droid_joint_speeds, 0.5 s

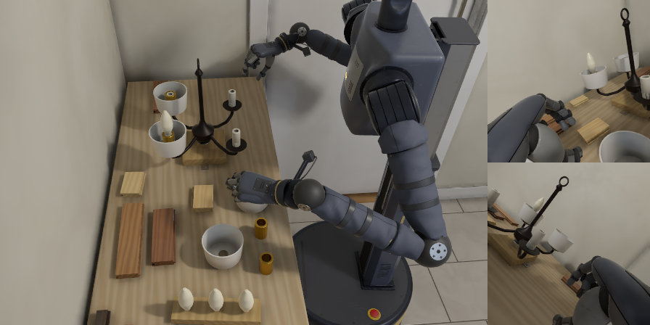R joints -29 24 35 131 79 -55 -40, 393 -324 963, 47 24 -85, 76 38 53, 32, tips 15 14 124, 15 79 126, 6 44 74, -10 40 66, -21 39 60. L joints -26 35 21 137 62 -49 5, 408 246 984, 32 -46 -83, -90 14 -42, 33, tips 15 -23 125, 24 -70 125, 6 -70 126, -10 -40 66, -21 -39 60. Torso joints 737. Base. Camera 389 1093 1894, 2 -72 -69, -100 -3 0

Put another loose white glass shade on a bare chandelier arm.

[0.00, 0.00, 0.00, 0.00, 0.00, 0.00, 0.00, 0.67, 0.000, 0.000, 0.000, 0.000, 0.000, 0.000, 0.000, 0.000, 0.000, 0.000, 0.000, 0.000, 0.000, 0.000, 0.000, -0.03, 0.14, -0.01, -0.04, 0.68, -0.12, -1.07, 0.66, 0.000, 0.000, 0.000, 0.000, 0.000, 0.000, 0.000, 0.000, 0.000, 0.000, 0.000, 0.000, 0.000, 0.000, 0.000, 0.000, 0.000, 0.000, 0.000]
